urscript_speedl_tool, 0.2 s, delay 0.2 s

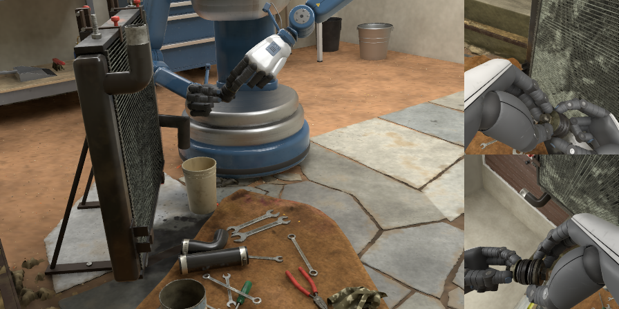R -57 457 1518, 73 -8 -68, -68 -24 -69, 43, tips 20 34 177, 33 99 177, 8 98 178, -14 61 79, -31 59 72. L -12 409 1495, -61 73 31, 40 -6 91, 13, tips 19 -48 176, 34 -84 178, 9 -81 177, -15 -61 79, -31 -60 72. Camera 942, -2 40 91, 100 6 0

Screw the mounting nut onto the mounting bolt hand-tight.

speedl(in_tool([0.000, 0.000, 0.001, 0.00, 0.00, 0.00]), a=5) # right
rq_move(203) # right
set_thumb([0.000, 0.000, 0.000]) # right
set_index([0.000, 0.000, 0.000]) # right
set_middle([0.000, 0.000, 0.000]) # right
set_ring([0.000, 0.000, 0.000]) # right
set_little([0.000, 0.000, 0.000]) # right
speedl(in_tool([0.000, 0.001, 0.002, 0.01, 0.02, 1.90]), a=5) # left
rq_move(254) # left
set_thumb([0.000, 0.000, 0.000]) # left
set_index([0.000, 0.000, 0.000]) # left
set_middle([0.000, 0.000, 0.000]) # left
set_ring([0.000, 0.000, 0.000]) # left
set_little([0.000, 0.000, 0.000]) # left
